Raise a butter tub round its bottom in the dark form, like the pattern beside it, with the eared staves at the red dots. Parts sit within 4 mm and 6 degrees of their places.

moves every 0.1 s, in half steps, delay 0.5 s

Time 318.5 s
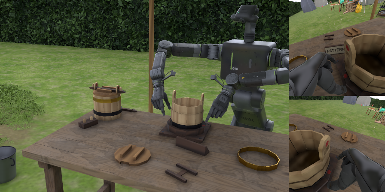C518 R530635604540591485460503408053t515501624i515593625m506543574r490541565l479540559e534565706 L584635580463591519540497592053t514500624i515407625m506457574r490459566l479461560e682572562

R500398503t500503500e506466512 L524432453503504500500t501498500i500502500m500500501r500501500l501500500
R502400501t501510500i501491500m500500498r500500499l500500499e507462508 L528426471497502500500t501492500i501508500m500500499r500500499l500500499
R505404497503506500500t500503500i500497500m500500499r500500501l500499500 L530424491493500502500t500502500i500496500m500500501r500500501l500500501
R508412493504510501500t500498500i500501500m500500501l500499501 L529428502490498503500
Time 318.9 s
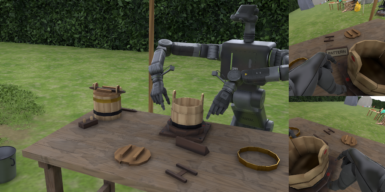C518 R530625604541590485463501407051t515502624i515592625m506543574r490541565l479540559e534563708 L585627576464590524542493590050t514498624i515409625m506457574r490459566l479461560e685568561

R508446496504508501500m500500501 L519458505
Rt500497500 L509482502
R503498500 L503498500498500499500
hold
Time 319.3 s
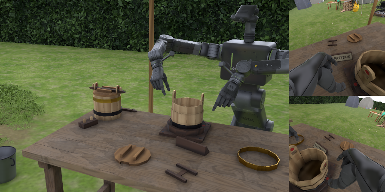C518 R530602604541590485463501407038t515511624i515583625m506543573r490541565l478539559e536553711 L590611568464590524544494590038t515490625i516417626m506457573r490460565l478461559e696559560

hold
B499502500
L502498501 B496508501
B494512502
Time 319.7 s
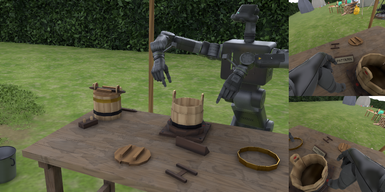C518 R530596604540590485460503408044t515506624i515587625m506543574r490541566l478539560e536549710 L593606568463591521543497590044t515494625i515412626m506457574r490460566l478461560e698556560

B496509501
hold
hold
hold
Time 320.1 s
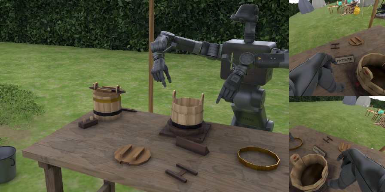C518 R531596604540590485460503408044t515506624i515587625m506543574r490541566l478539560e537549710 L593606568464591520543497590044t515494625i515412626m506457574r490460566l478461560e698556560

hold
hold
hold
R506496499
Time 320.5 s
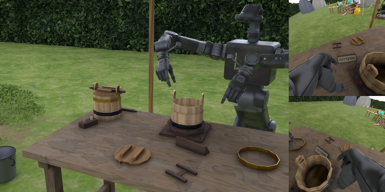C518 R536595602540591485461502408044t515506624i515587625m506543574r490541566l478539560e540549709 L598606566463591521543497590044t515494625i515412626m506457574r490460566l478461560e702556560

hold
hold
hold
R526508467493504509500 L524504473498504499500
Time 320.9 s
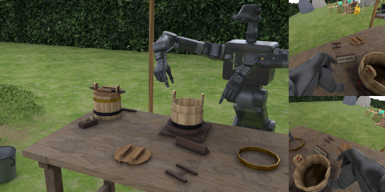C518 R534596603540590485460503408044t515506624i515587625m506543574r490541566l478539560e540549709 L596606567464591520543497590044t515494625i515412626m506457574r490460566l478461560e702556560

R553518432485506519500 L547512443497506498500
R570522410484506520500e514466437 L562516424496506499500
R571522406486506517500e520462419 L562514424496506499500
R567524408490506513500e521480412 L558512426
